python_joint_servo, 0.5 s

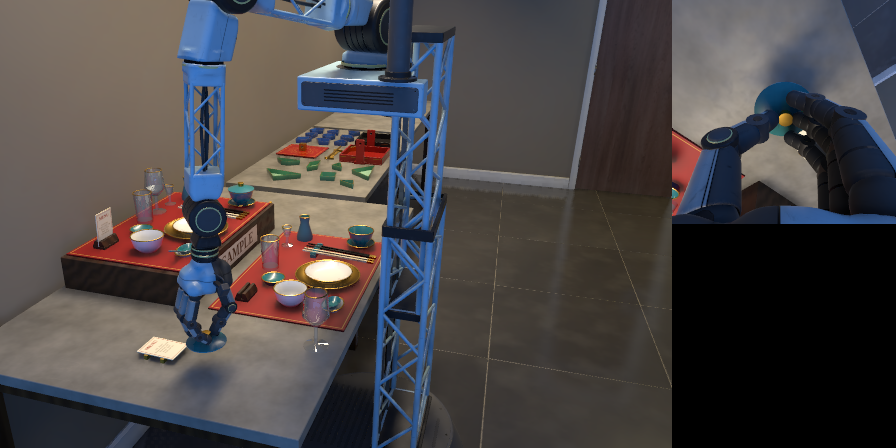R joints -68 74 -1 102 27 1 -9, 290 529 106, 3 4 -100, 65 76 5, 16, tips 0 -19 175, 30 11 177, 0 21 179, -30 12 176. Torso joints 904. Base. Camera -301 1575 826, 25 -90 -37, -96 -27 2
arm.servo_j([-1.185, 1.292, -0.022, 1.786, 0.479, 0.020, -0.159])
arm.gripper.move(0.016)
arm.move_thumb(0.000, -0.019, 0.175)
arm.move_index(0.030, 0.011, 0.177)
arm.move_middle(0.000, 0.021, 0.179)
arm.move_ring(-0.030, 0.012, 0.176)
torso.move(0.904)
base.move(0.000, 0.000, 0.000)

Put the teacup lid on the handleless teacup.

arm.servo_j([-0.995, 1.076, 0.002, 2.043, 0.401, -0.017, -0.217])
arm.gripper.move(0.002)
arm.move_thumb(0.000, -0.010, 0.172)
arm.move_index(0.030, 0.012, 0.177)
arm.move_middle(0.000, 0.011, 0.176)
arm.move_ring(-0.030, 0.012, 0.177)
